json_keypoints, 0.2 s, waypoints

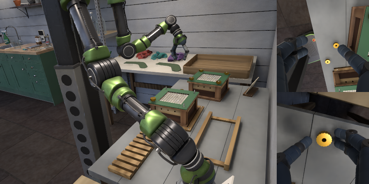R 553 -514 19, 0 0 -100, -100 -9 0, 39, tips 0 -29 146, 12 28 146, -12 28 147. L 401 399 203, 0 0 -100, 88 -47 0, 53, tips 0 36 146, 12 -35 147, -12 -35 147. Base. Camera 564 -938 565, -31 86 -40, 95 30 -10
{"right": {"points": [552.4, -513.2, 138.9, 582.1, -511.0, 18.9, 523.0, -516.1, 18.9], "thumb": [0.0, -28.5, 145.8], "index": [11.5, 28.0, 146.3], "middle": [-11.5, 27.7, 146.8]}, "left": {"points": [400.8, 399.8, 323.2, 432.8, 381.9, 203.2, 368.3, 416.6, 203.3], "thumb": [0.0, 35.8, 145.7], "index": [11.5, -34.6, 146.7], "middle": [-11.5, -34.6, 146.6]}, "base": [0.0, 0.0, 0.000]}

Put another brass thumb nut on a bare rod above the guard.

{"right": {"points": [552.4, -513.3, 138.9, 571.4, -511.9, 18.9, 533.7, -515.2, 18.9], "thumb": [0.0, -17.7, 145.7], "index": [11.5, 17.8, 146.3], "middle": [-11.5, 16.8, 146.8]}, "left": {"points": [400.9, 399.8, 323.3, 432.8, 381.8, 203.3, 368.3, 416.5, 203.3], "thumb": [0.0, 36.1, 145.7], "index": [11.5, -34.2, 146.9], "middle": [-11.5, -34.9, 146.8]}, "base": [-0.2, 0.1, 0.000]}
